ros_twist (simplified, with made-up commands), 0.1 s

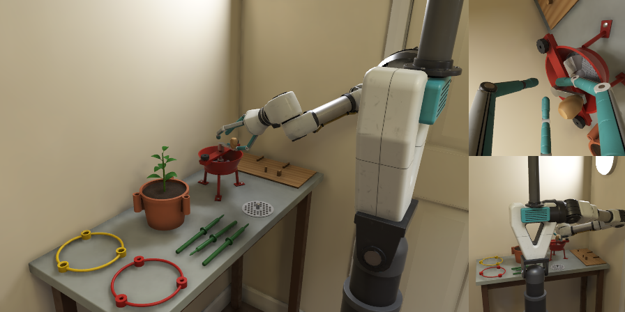R 611 -345 1010, 81 -16 -56, -19 83 -53, 36, tips 0 -24 200, 21 13 199, -22 10 199. Base. Camera -114 751 1488, 49 -78 -38, -84 -54 2

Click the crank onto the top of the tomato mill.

twist: {linear: {x: 0.008, y: 0.005, z: 0.003}, angular: {x: 0.46, y: 0.79, z: -0.27}}
gripper: {position: 0.035}
thumb: {thumb_x: 0.000, thumb_y: 0.000, thumb_z: 0.000}
index: {index_x: 0.000, index_y: 0.000, index_z: 0.000}
middle: {middle_x: -0.003, middle_y: 0.011, middle_z: -0.002}
cmd_vel: {linear: {x: 0.000, y: 0.000}, angular: {z: 0.00}}
